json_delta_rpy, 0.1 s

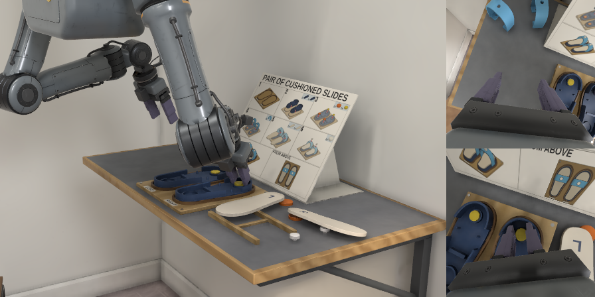R 400 -13 841, 48 29 -83, 51 -86 -1, 25. L 338 301 952, 43 8 -90, 17 -99 0, 76. Base. Camera -494 -1353 1361, 51 82 -26, 85 -53 1

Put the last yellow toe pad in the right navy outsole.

{"right": {"grip": 0.42}}
